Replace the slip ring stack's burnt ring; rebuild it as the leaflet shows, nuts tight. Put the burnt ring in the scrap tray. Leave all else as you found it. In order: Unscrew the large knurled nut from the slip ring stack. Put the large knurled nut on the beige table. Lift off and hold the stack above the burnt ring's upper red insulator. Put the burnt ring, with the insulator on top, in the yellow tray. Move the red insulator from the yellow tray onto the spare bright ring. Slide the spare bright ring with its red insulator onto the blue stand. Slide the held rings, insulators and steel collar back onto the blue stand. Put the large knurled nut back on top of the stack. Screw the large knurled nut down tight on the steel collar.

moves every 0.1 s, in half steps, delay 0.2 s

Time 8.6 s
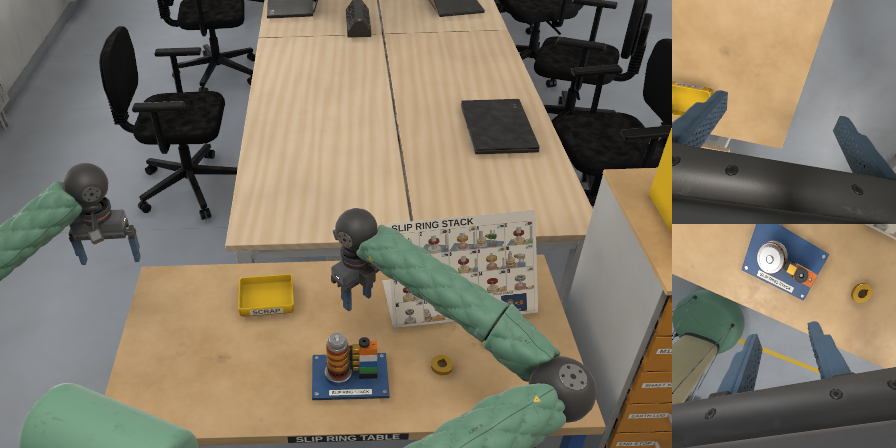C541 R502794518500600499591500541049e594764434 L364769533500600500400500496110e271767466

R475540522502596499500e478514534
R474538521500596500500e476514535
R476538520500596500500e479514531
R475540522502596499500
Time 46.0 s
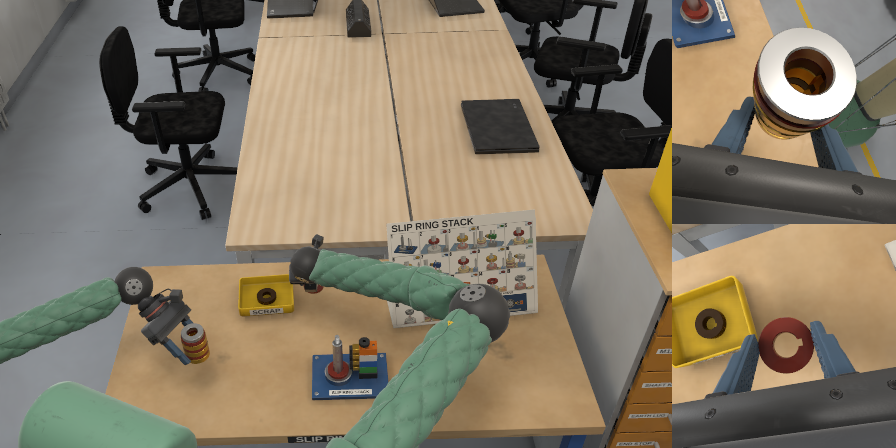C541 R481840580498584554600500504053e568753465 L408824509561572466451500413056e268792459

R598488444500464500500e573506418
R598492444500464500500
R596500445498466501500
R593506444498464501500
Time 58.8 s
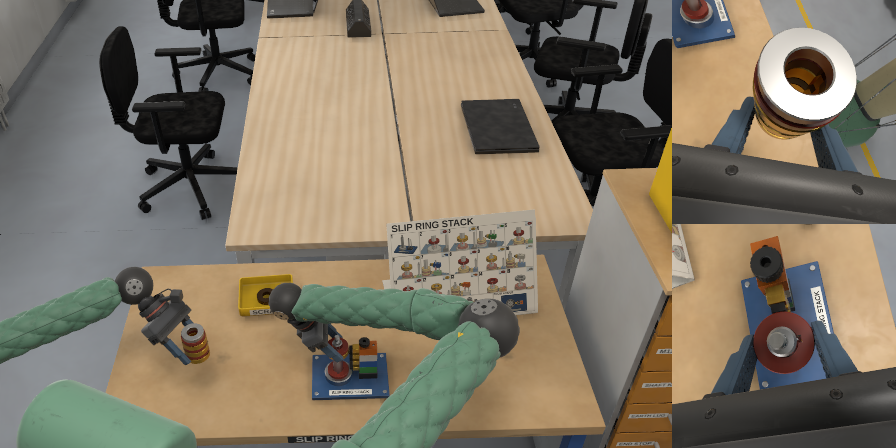C541 R493849527555584501501500400056e567762467 L408824509560572466451500413056e269791459

R498548496e482528515
R498538496e482518515
R498528496
R498518496500500500519
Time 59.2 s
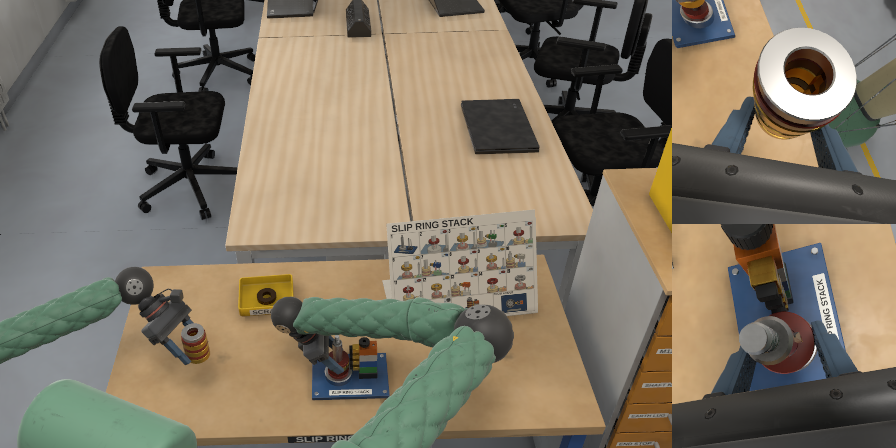C541 R493860527555584501501500400056e565766468 L408824509560572466451500413056e269792459

hold
R499498498
hold
hold
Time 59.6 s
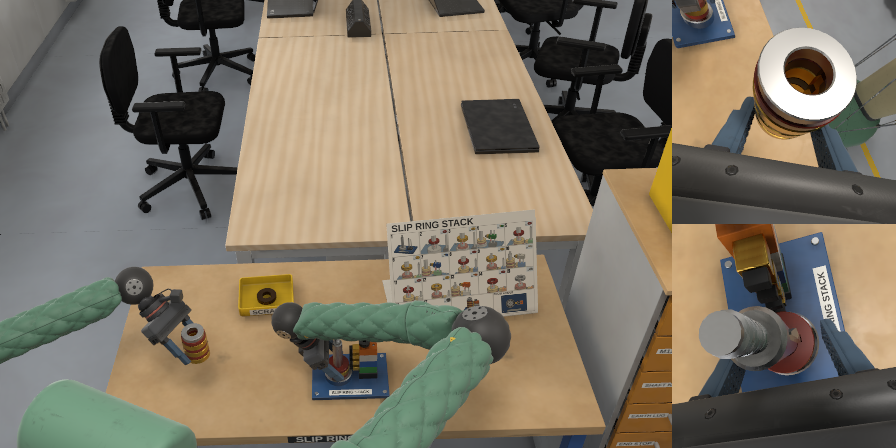C541 R493863527555584501501500400075e565768469 L408824509560572466451500413056e269792459

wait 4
R501496497
hold
hold
hold
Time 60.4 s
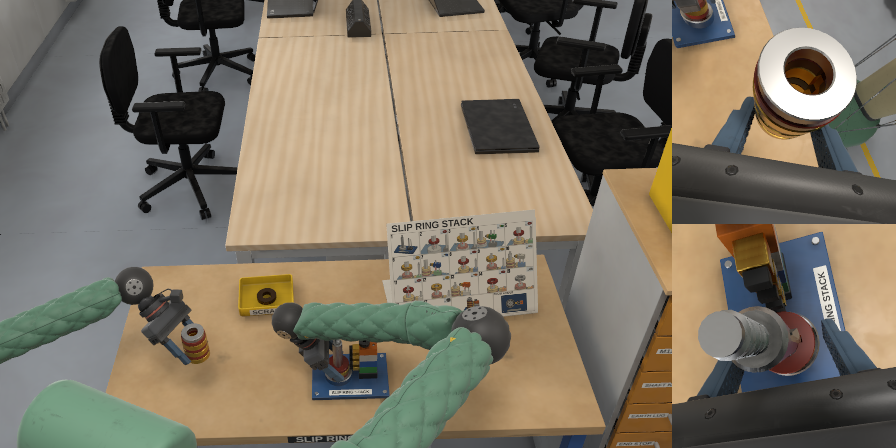C541 R493863527555584501501500400075e565768468 L408824509560572466451500413056e269792459

R498484496
R498466496
R499440498
R499418498 L499492498
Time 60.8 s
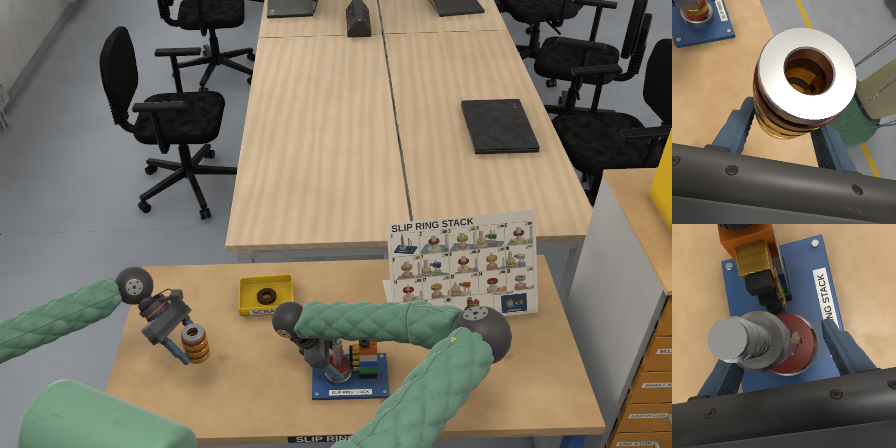C541 R493858527555584501501500400075e565766468 L408824509560572466451500413056e269792459

R499404498e502460499 L506492499e510508507
R499400498e501456497 L519492502e526508519
R499400498500500500500e501462497 L541492508e541508532
R501402497498496501500e504464494 L560490512e557508542
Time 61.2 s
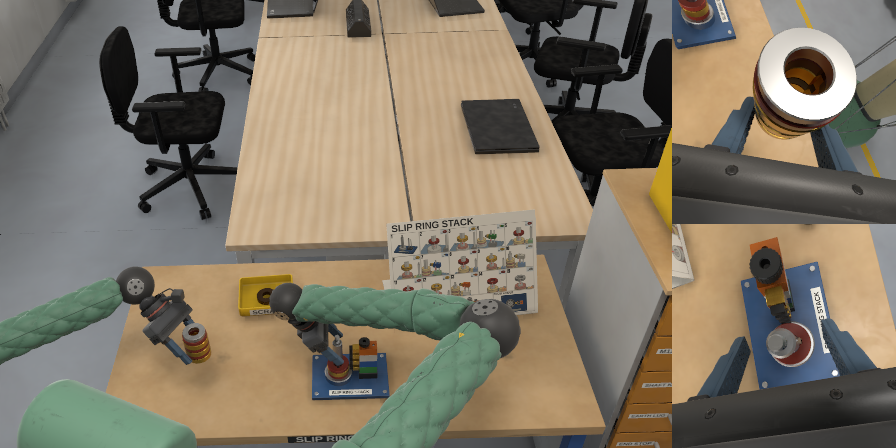C541 R493840527555584501501500400075e568757465 L410824509561572466451500413056e270792461

R514418496498476505500e520468477 L581490518e572508551
R529436496499454507500e543474454 L597488519e588510557
R542454492499432512500e564486429 L608488521e598508561
R550470488496418515500e577500408 L608488521e601502557
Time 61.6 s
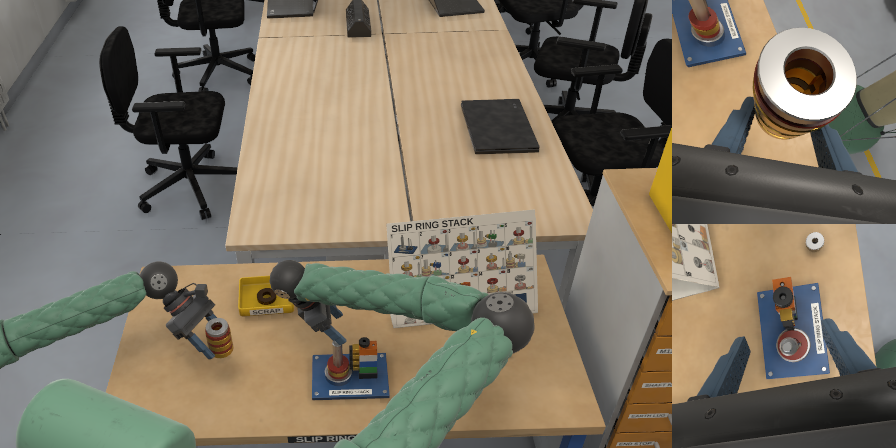C541 R497822527549586513526500403075e575749458 L431823514560572465451499413056e285792471

R551480486491412515500e577512399 L607488522
R545486484488410512500e572514397 L602486521
R543492483489412509500e559518403 L595488520
R541496484488416508500e548518412 L591490520
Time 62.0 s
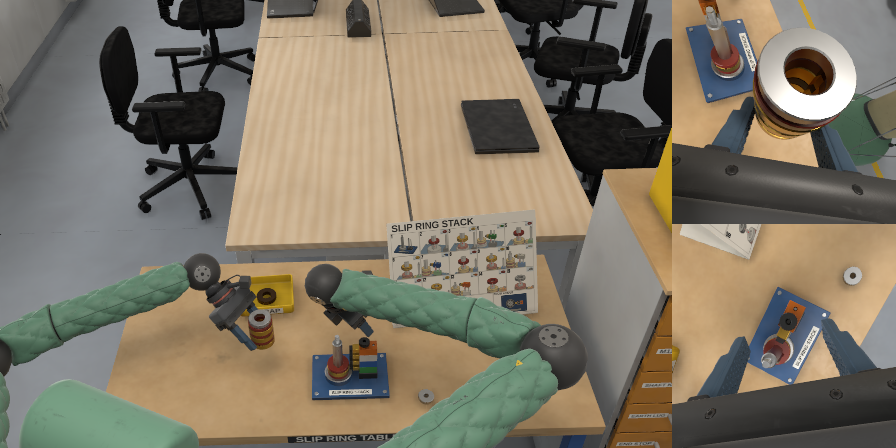C541 R507818524527592530576499435075e593750433 L452822518560572465451499413056e305791482

R543504483485418507500 L591490520
R542512481486420504500 L589488521
R543520478486420502500 L583488519
R544536476484418499500 L577492515
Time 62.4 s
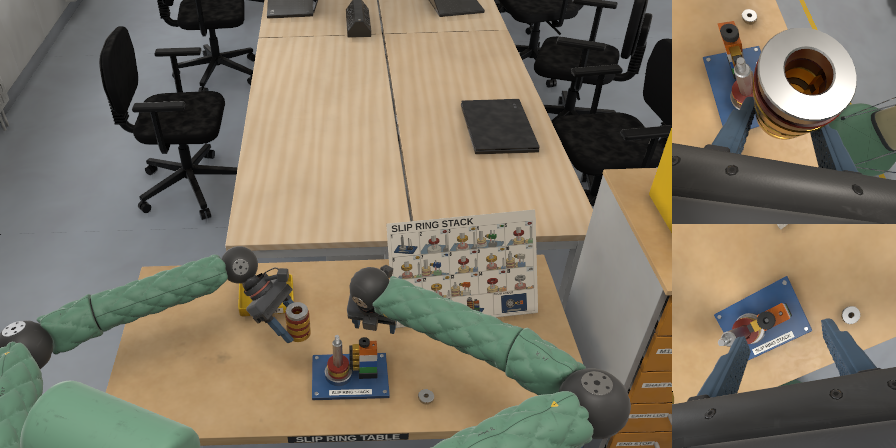C541 R517820521503595530600500492075e603754414 L473822523560572465451499413056e325791489

R545548477487420495478e507514481 L568498513
R548562476486416493500e504508489 L550512513
R552574474487414491500 L530526508
R556582474488410488500 L513530505
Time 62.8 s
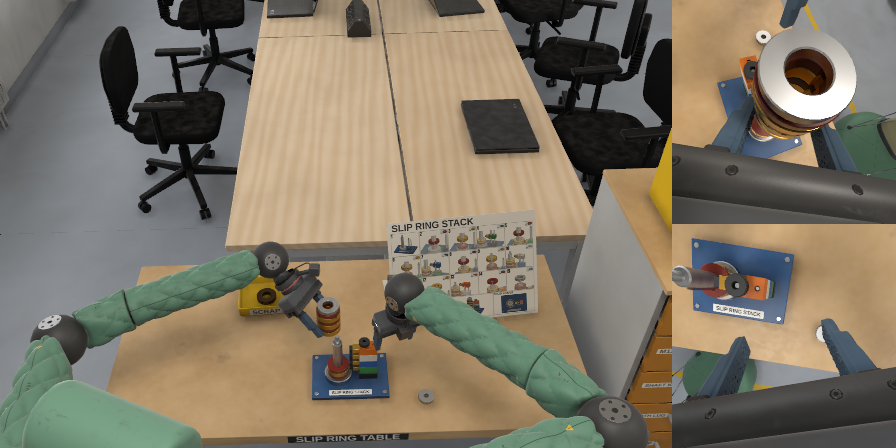C541 R530834516490599514581500559058e606758406 L490825527560572465451499413056e341791491

R558586473490406487500 L504520500e523514498
R556582474492412486500 L499510498
R550568479496424486500
R539548484499442489500
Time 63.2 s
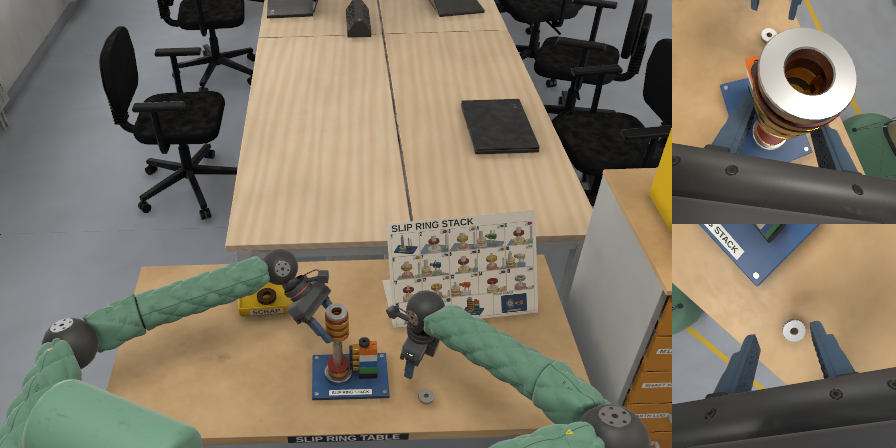C541 R541851511494600502533500594053e607761404 L491830527560572466451499413056e343794491

R524528489499464494500
R511514495500482496500
R501502497501494497500
hold
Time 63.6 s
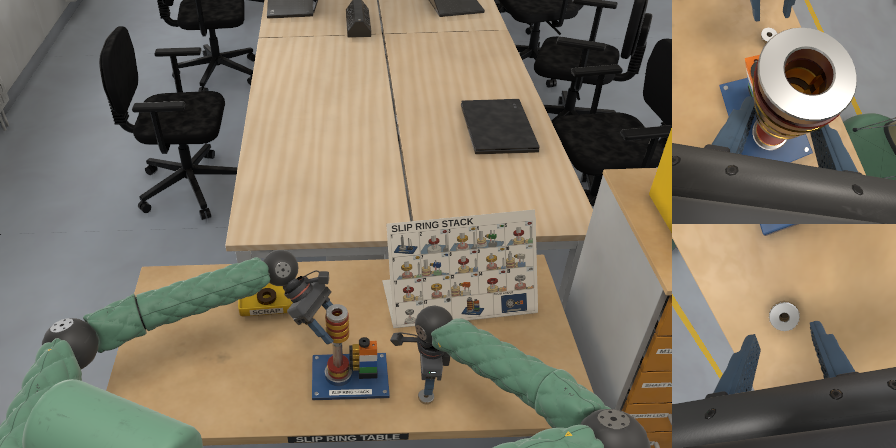C541 R548859509500600500502500600053e607763404 L491830527560572466451500413056e343794491

hold
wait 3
L495490498
hold
hold
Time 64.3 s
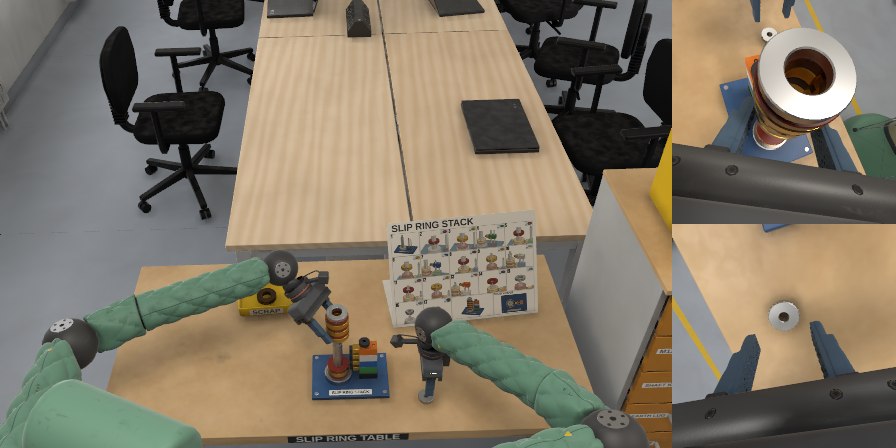C541 R548859509500600500502500600053e607763404 L491830527560572466451500413056e343794491

hold
L497494499
L497498499
L497500497
L497502497
